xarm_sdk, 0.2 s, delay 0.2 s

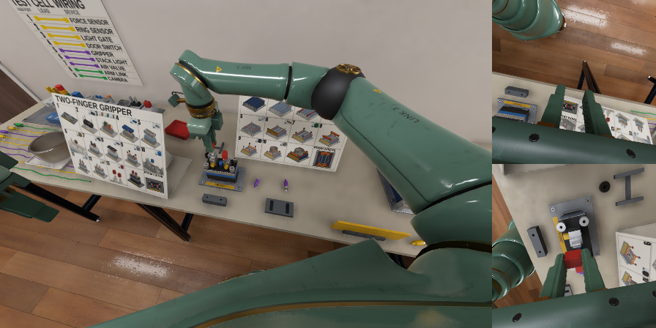R 499 -2 184, 0 -1 -100, 91 -42 0, 22. L 306 286 297, -1 0 -100, 43 90 0, 25. Base. Camera 126 -17 555, 59 -15 -80, -25 -97 0
right.set_servo_cartesian([498.8, -1.9, 183.9, 179.8, 0.7, 64.9])
right.set_gripper_position(166)
left.set_servo_cartesian([306.2, 285.7, 296.5, -179.7, -0.3, 154.7])
left.set_gripper_position(197)
base.move(0.0, 0.0, 0.0)

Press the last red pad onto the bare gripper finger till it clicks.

right.set_servo_cartesian([504.4, -1.3, 174.6, 179.6, 0.3, 64.2])
right.set_gripper_position(2)
left.set_servo_cartesian([305.9, 284.8, 296.8, -179.7, -0.3, 154.7])
